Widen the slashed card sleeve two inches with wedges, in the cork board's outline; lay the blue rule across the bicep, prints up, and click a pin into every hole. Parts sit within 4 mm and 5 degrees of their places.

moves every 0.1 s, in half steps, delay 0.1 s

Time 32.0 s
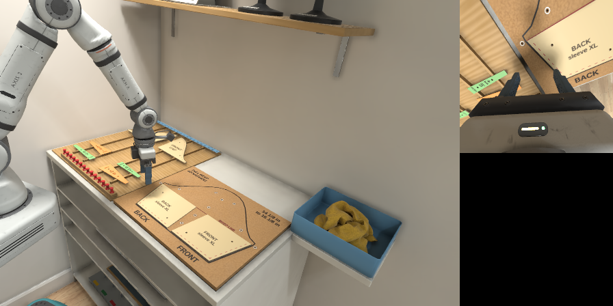C527 R436649484501600499541499409070e395513451

R419500581501538502500
R419500581501538502500
R420500583501536502500
R420500583501536502500
R420500583500538500500
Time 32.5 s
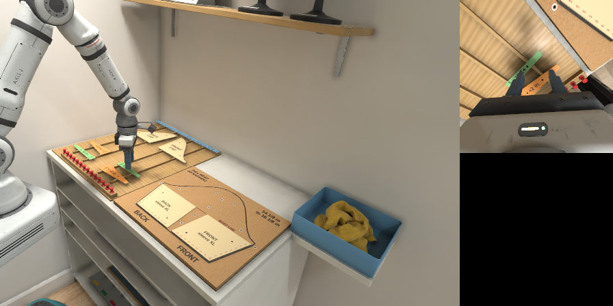C527 R416649504500600499510499400051e385513461

R420500583502538499500
R420500583503538500500
R419500581501536502500
R419500581501538502500
R420500583501538502500
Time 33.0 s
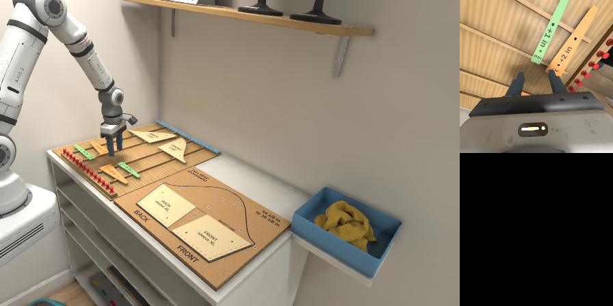C527 R396649524500600500478500403051e375516472

R420502583501536502500
R422506581500534500500
R429518571500536500500
R440530559501536502500
R462536539503532500500
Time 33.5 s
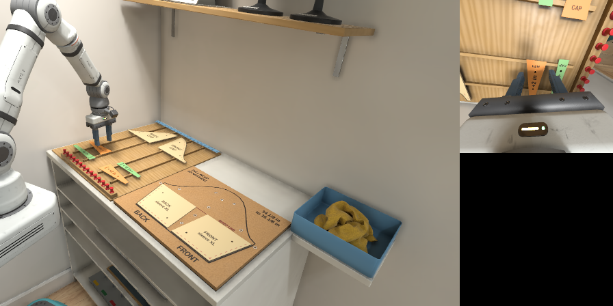C527 R376650544500600499449499414051e365523483

R481536521503524500500
R495524507500514500500
hold
hold
hold
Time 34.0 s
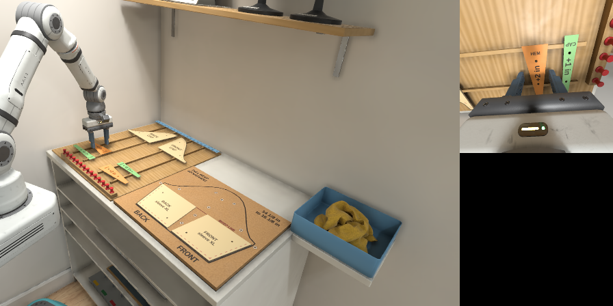C527 R371657550500600499434500425051e363528489

hold
hold
R500508497
R499516496
R499518496
R499514498
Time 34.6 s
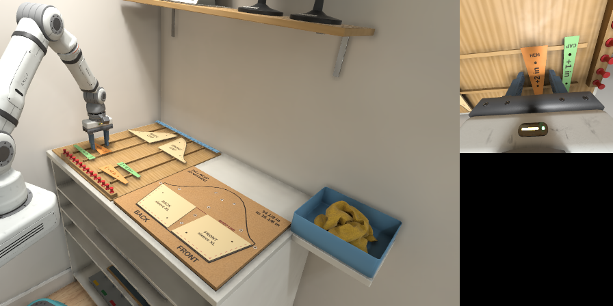C527 R371659549500600499434500425051e363529490

R499508498
hold
R500500500
R500500500503500500472
hold
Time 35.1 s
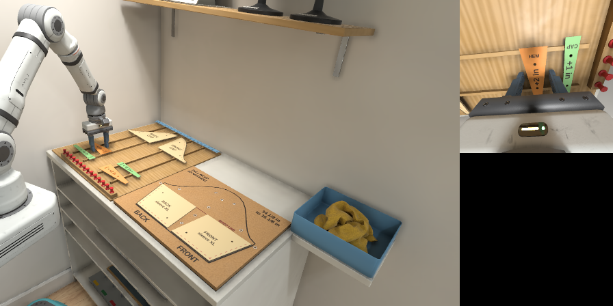C527 R371661549500600499434500425051e364530491

R500498500500500500500
hold
R500500500
hold
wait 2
R503470497500494500500
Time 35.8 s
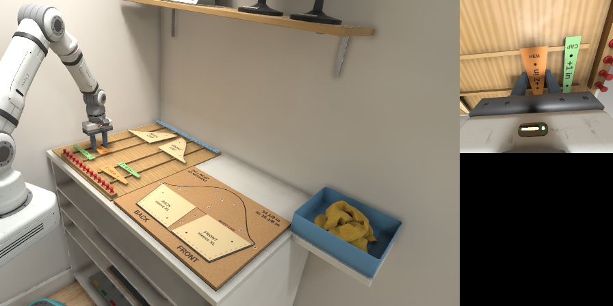C527 R371661549500600500434500425037e364530491

R511444491500486500500
R533434468500476500500
R557450446500468500500
R576472428500466500500
R583488422500468500500
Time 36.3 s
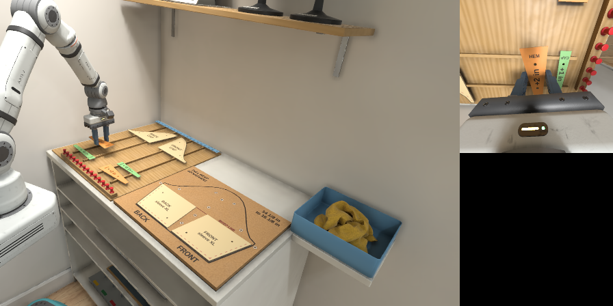C527 R377650544500600500446500416037e366522482

R585498418499470498500
R585500421499468498500
R585502421499468498500
R587500419500468500500
R587500419500468500500
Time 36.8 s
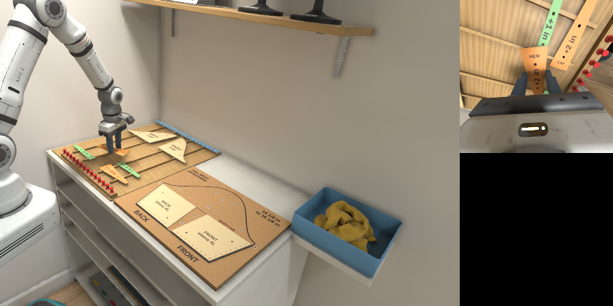C527 R398649524500600501471500404037e376516471

R587498419499468498500
R585500421499468498500
R585500421499468498500
R587500419499470498500
R587498419499470498500
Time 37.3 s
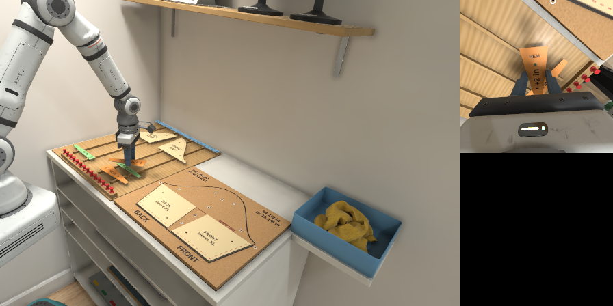C527 R420649504500600501498501400037e387514461

R587500419497468500500
R585500421497468500500
R586500422499468498500
R588498421500468500500
R587500419500468500500
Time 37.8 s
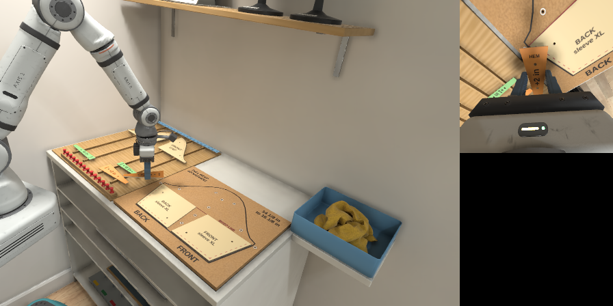C527 R441649484500600500525500403037e398515451

R587500419499468498500
R585500421499468498500
R585500421499468498500
R587500419499470498500
R586502422499470498500
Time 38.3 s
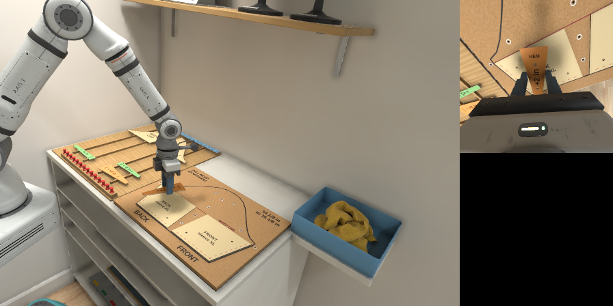C527 R463649464500600500551501414037e409518441

R580514427500470500500
R569528436500468500500
R547540457499472498500
R525542477499478498500
R508530494499488498500
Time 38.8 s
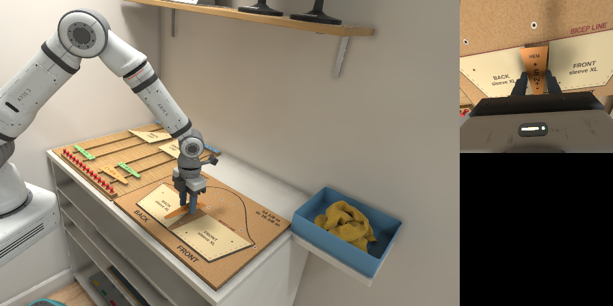C527 R481654447500600500571501430037e421526433

R502512499500494500500
hold
hold
hold
R500506500
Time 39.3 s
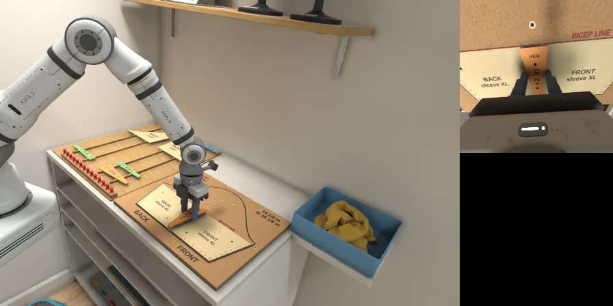C527 R482657446500600500575500434037e423528433

R501512502
R501516502
R501514502
hold
hold
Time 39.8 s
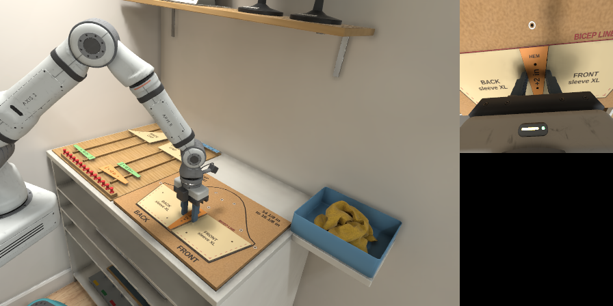C527 R482660447500600500575500434037e425530434

hold
hold
hold
R500498500
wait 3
R500500500500500500510
R500500500500500500506
hold
hold
R498484501
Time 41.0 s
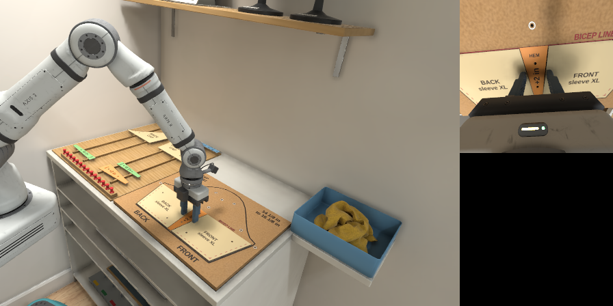C527 R482660447500600500575500434043e425530434

R498454507500496500500
R491438530500494500540
R485446567500492500540
R477468599500490500540
R474486614500490500540
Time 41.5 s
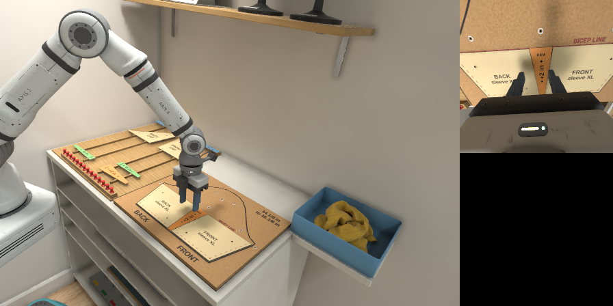C527 R481651453500600500578500437053e419525436

R472496615500490500540
R471500614500490500538
R472500615500490500500
R472500615500490500500
R472500615501490502500
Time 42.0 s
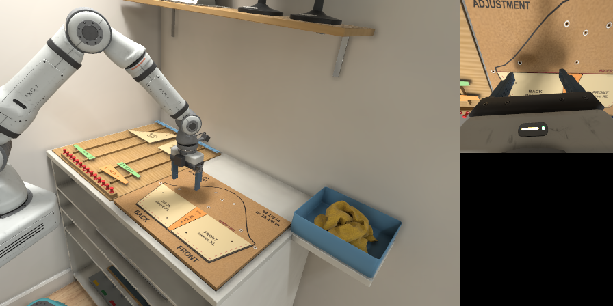C527 R474649481500600499583499444098e415525450

R471500614501490502500
R472500615502492499500
R472500615502492499500
R472500615502490499500
R474500614501490502500
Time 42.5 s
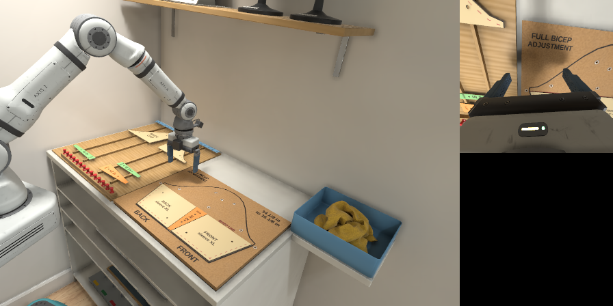C527 R467649510500600499587499450109e411531465

R472500615501490502500
R472500615500490500500
R472500615502490499500
R471500614502490499500
R473500612501492502500
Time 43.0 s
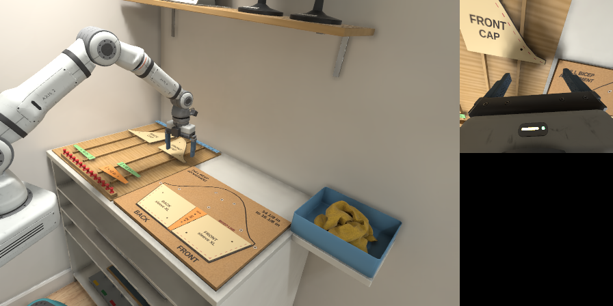C527 R460649539500600499591499458109e408540480

R472500615500492500500
R474506611500492500500
R475518605502490499500
R480532580503490500500
R488544551503492500500
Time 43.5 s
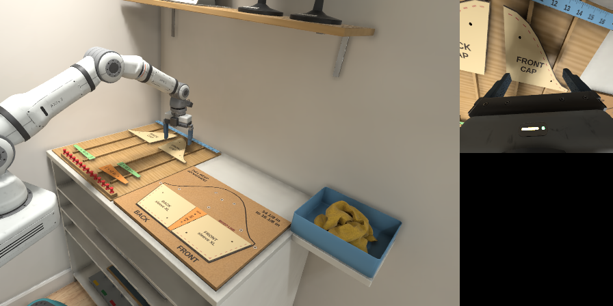C527 R453650567500600499594500466109e405558495

R495538522500494500500
hold
hold
hold
hold
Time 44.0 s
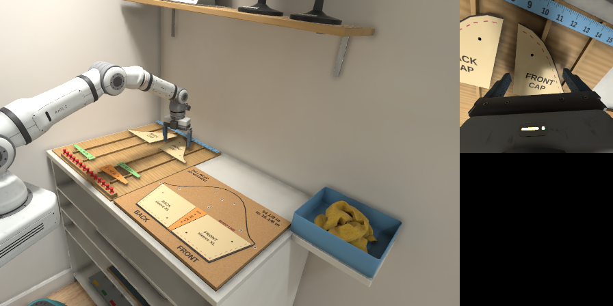C527 R451657574500600499595500470109e405568499

R497508500
R494516499
R494520499500498500500
R498514501
R500508500
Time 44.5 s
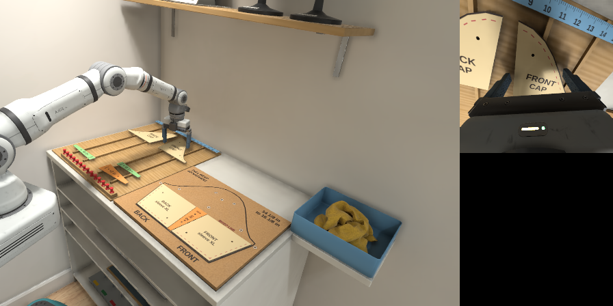C527 R450660574500600499595500470109e405568500

hold
hold
R500498500500500500479
hold
hold
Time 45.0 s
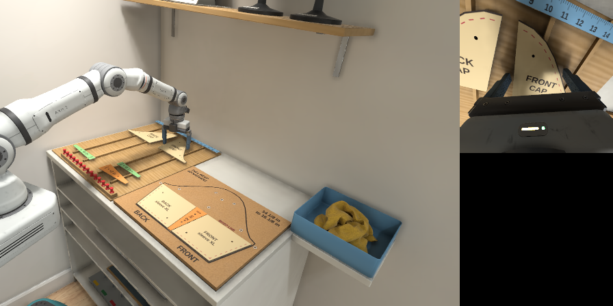C527 R450661574500600500596500471109e405569500

hold
hold
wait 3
R503470495
R509440485
R527430457
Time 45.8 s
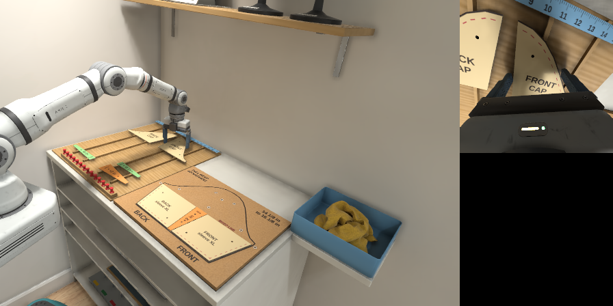C527 R451657573500600500596500471103e405568499

R542450425
R555476403
R559490398
R560498397500500500500
R562498396
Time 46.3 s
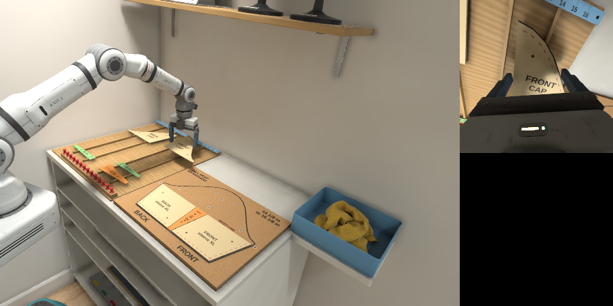C527 R462649553500600500596500471103e409552488

R561498394
R559500395
R560500397
R560500397
R560498397
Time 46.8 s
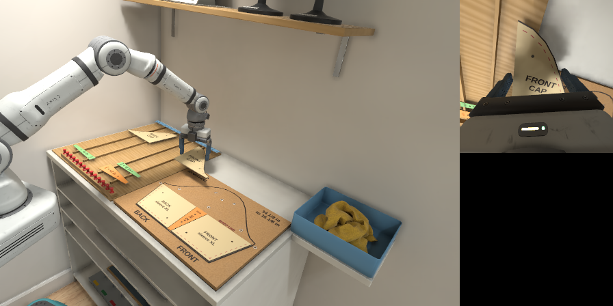C527 R478649527500600500596500471103e416544475

R560500397
R560498397
R560498397
R560498397
R560500397
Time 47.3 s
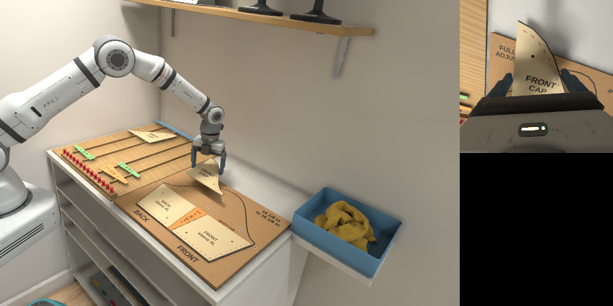C527 R493649502500600500596500471103e424542462

R560500397
R560500397
R560500397
R559504398
R554516407
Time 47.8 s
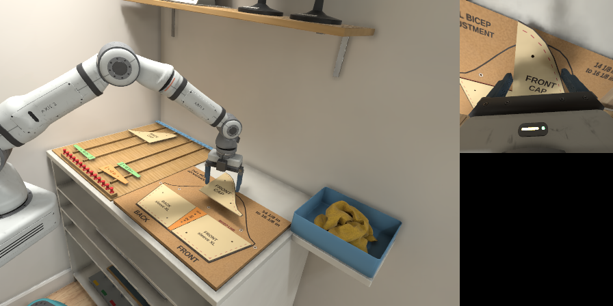C527 R508649476500600500596500471103e432544448

R545530422
R531544449
R517546473
R505532491
hold
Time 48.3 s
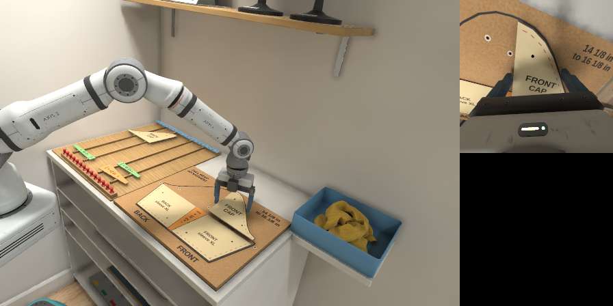C527 R517658462500600500596500471103e439551441

hold
hold
R500500500
R498504501
R498510501
R500514503
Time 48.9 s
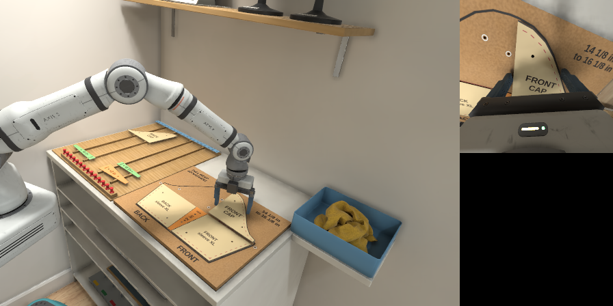C527 R517659462500600500596500471103e440552441

R501514502
R500510500
hold
hold
R500500500
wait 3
R500500500500500500510
hold
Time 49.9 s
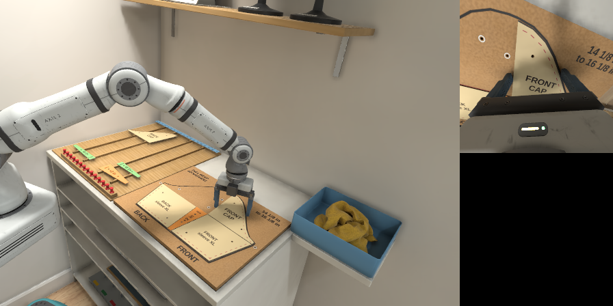C527 R517661462500600500596500471103e440554441

hold
hold
hold
hold
R498488501500502500500
R498462504500504500500
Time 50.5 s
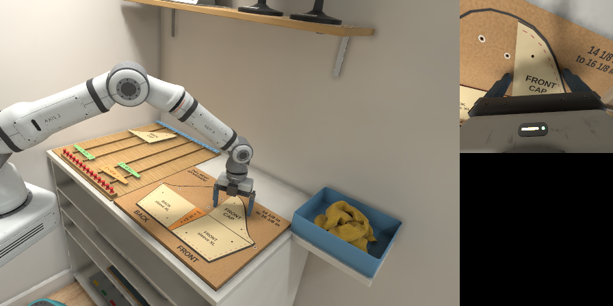C527 R517661462500600500596500471110e440554441

R488440517500508500500
R468438546502514499500
R448454573502518499500
R439476590502516499500
R436492593500516500500
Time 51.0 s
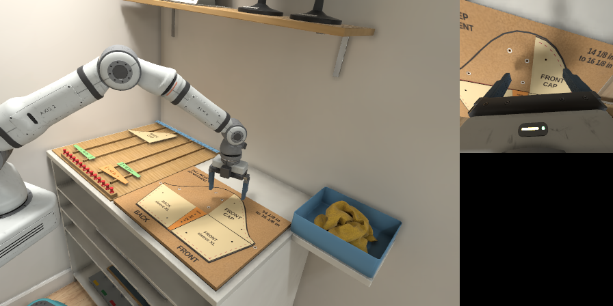C527 R510649472501600501592499461110e434545444

R436500596500516500500
R434500597502516499500
R433500595503514500500
R433500595503514500500
R436500596502516499500
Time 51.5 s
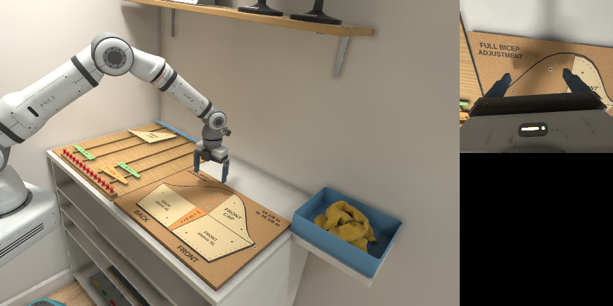C527 R493649496502600501586499449110e425539456

R434500597502516499500
R436500596502516499500
R436500596501514502500
R436500596501514502500
R435500597502514499500
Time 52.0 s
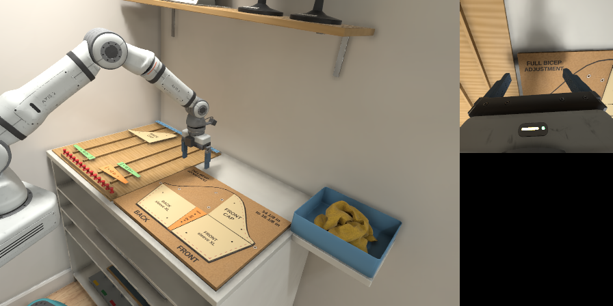C527 R477649520502600502578499438110e417539468

R433500595502516499500
R433498595502516499500
R436498596503516500500
R436500596502514499500
R435500594502514499500
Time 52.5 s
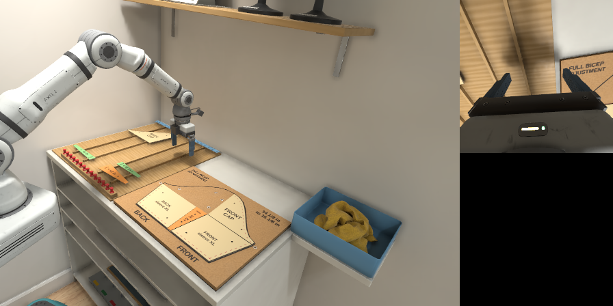C527 R460649544504600502569499428110e408541480

R436500596502516499500
R435500594503516500500
R436500596503514500500
R434500597502514499500
R434500597502516499500
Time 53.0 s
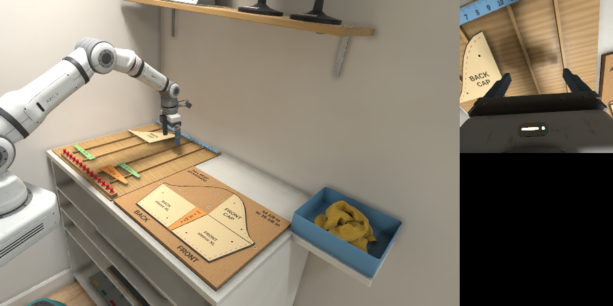C527 R444649568505600503559499419110e400549493

R434500597502516499500
R438504592503514500500
R441516586503514500500
R451530570502514499500
R468542546502514499500
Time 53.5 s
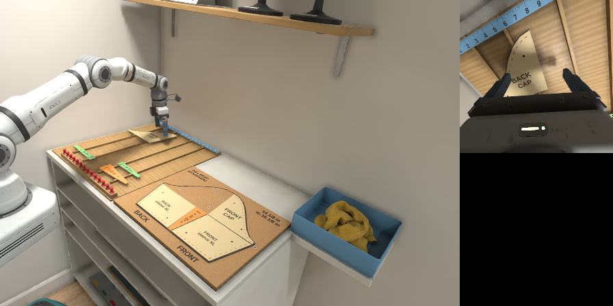C527 R428651591506600503548500412110e392565505

R483538524502510499500
R496522508
hold
R500500500
hold
hold
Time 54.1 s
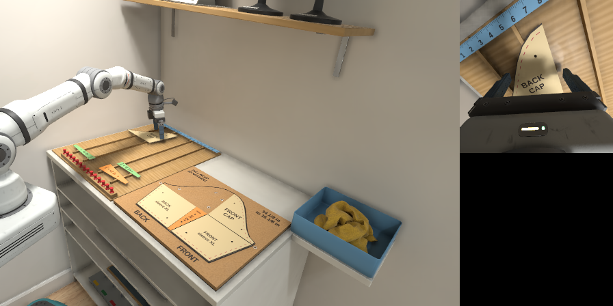C527 R425657596507600503543500410110e389576510

R497506500500502500500
R493512498
R493518498
R497514500
R500510500
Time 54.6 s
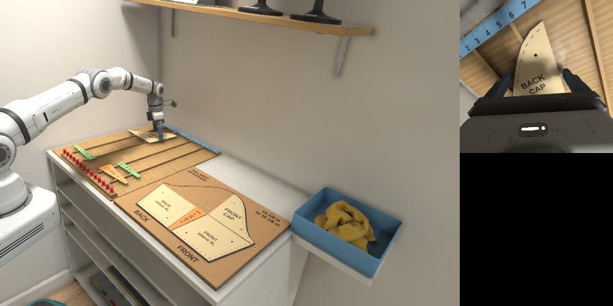C527 R424660595507600503542500409110e389576510

hold
hold
R499498498500500500479
hold
hold
R500500500
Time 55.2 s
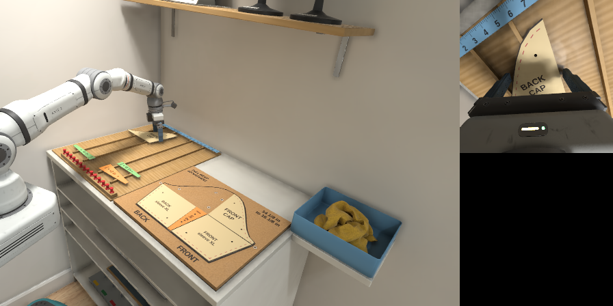C527 R424661595507600503542500409108e389576510

hold
hold
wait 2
R503468495
R509440485
R526430456
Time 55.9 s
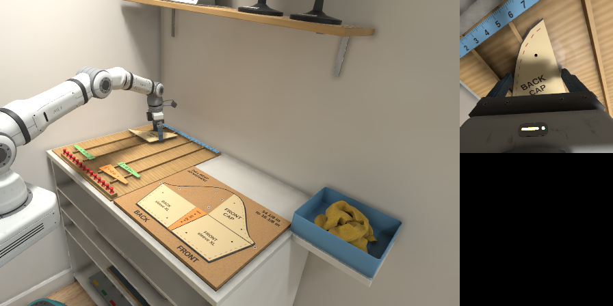C527 R425657595507600503542500409103e389575510

R543452423
R558474404
R562490398
R562498396
R562500396
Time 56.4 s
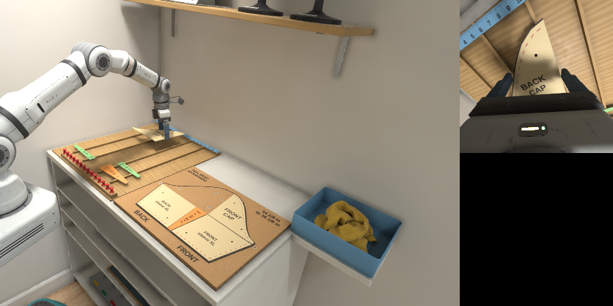C527 R437649575507600503542500409103e394554499

R562498396
R560498397
R562498396
R562500396
R562500396
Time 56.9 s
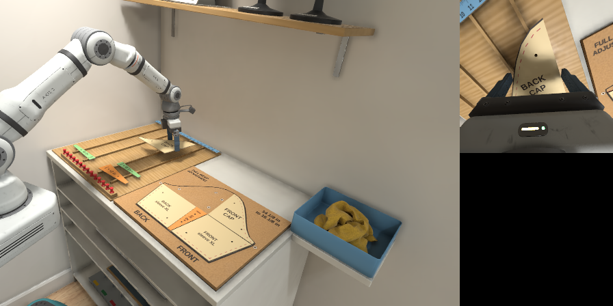C527 R452649549507600503542500409103e402541485

R562500398
R560498397
R560498397
R562498396
R563498397
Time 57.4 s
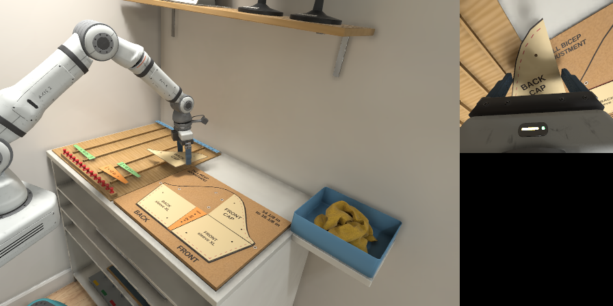C527 R468649523507600503542500409103e409534472

R562500398
R562500398
R560500397
R562502398500500500500
R555516406
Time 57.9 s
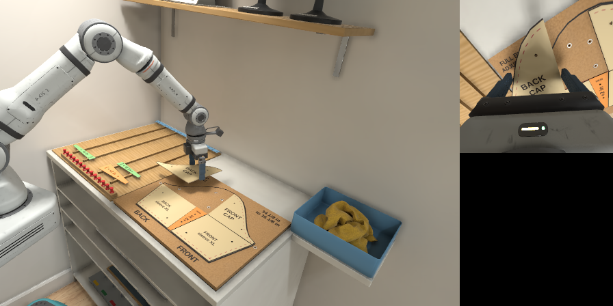C527 R484649498507600503542500409103e417532459

R548530420
R531542446
R517546473
R505532491
R500514497
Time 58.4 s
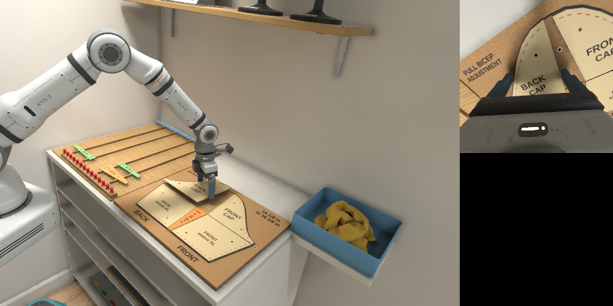C527 R492658483506600503542500409103e425537451

hold
hold
hold
R500506500
R499512498
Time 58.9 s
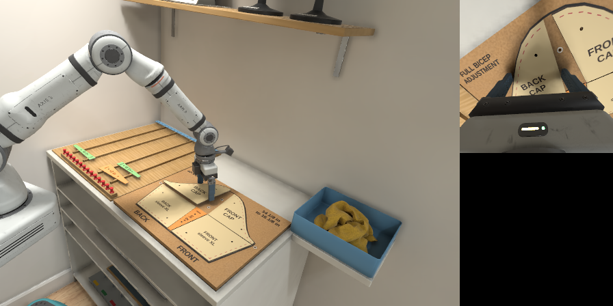C527 R492658483507600503542500409103e426537452

R499516498
R500512500
R500508500
hold
hold
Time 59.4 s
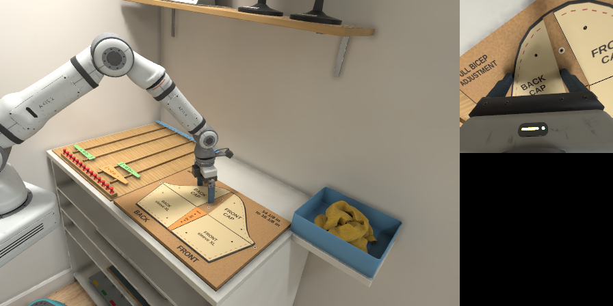C527 R492661483506600503542500409103e427539452

R500500500
hold
hold
hold
R500500500500500500510
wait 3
R498490501500502500500
R496462501500510500500
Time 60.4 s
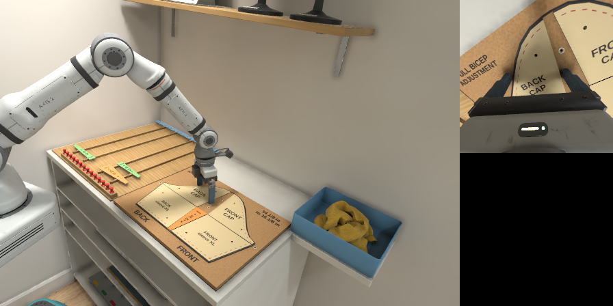C527 R492661483506600503542500409110e427539452

R481440502500518500460
R451438509500528503460
R419454517500536503460
R396476525500538503460
R386492525500536503461
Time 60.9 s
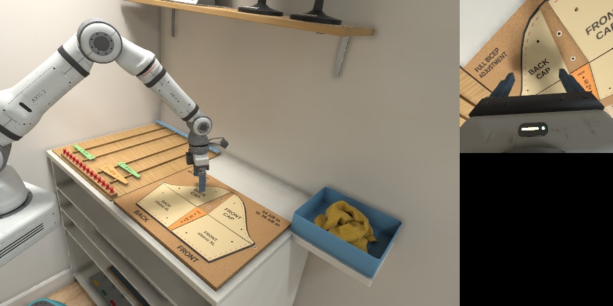C527 R484650485506600502525501403090e418529451

R382500526501536504500
R382500526501536504500
R382498526501536502500
R382498526500536503500
R382500526500536503500
